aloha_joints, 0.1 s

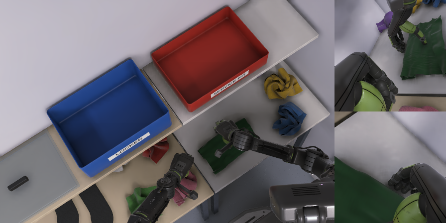R joints 24 13 -40 102 1 -84 42, 488 -75 17, -1 0 -100, 100 -2 -1, 71, tips 15 4 125, 21 90 126, 4 90 126, -13 90 122, -27 90 109. L joints 101 48 -136 109 7 -1 77, 456 118 88, 13 -22 -97, -48 84 -26, 0, tips 21 -44 80, 18 -48 124, 6 -43 74, -10 -40 66, -22 -39 60. Torso joints 427. Base. Camera -11 321 1932, 36 -13 -92, -55 -83 -10
[1.756, 0.839, -2.368, 1.911, 0.115, -0.012, 1.344, 0.00, 0.021, -0.044, 0.080, 0.018, -0.048, 0.124, 0.006, -0.043, 0.074, -0.010, -0.040, 0.066, -0.022, -0.039, 0.060, 0.414, 0.232, -0.697, 1.784, 0.023, -1.475, 0.736, 0.74, 0.015, 0.004, 0.125, 0.021, 0.090, 0.126, 0.004, 0.090, 0.126, -0.013, 0.090, 0.122, -0.027, 0.090, 0.109, 0.427, 0.000, 0.000, 0.000]

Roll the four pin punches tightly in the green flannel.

[1.756, 0.840, -2.368, 1.911, 0.115, -0.012, 1.344, 0.00, 0.021, -0.044, 0.081, 0.017, -0.048, 0.124, 0.007, -0.044, 0.075, -0.010, -0.040, 0.067, -0.022, -0.039, 0.059, 0.430, 0.225, -0.685, 1.775, 0.054, -1.499, 0.720, 0.68, 0.015, 0.007, 0.125, 0.021, 0.086, 0.126, 0.004, 0.086, 0.126, -0.013, 0.086, 0.122, -0.028, 0.087, 0.109, 0.427, 0.000, 0.000, 0.000]
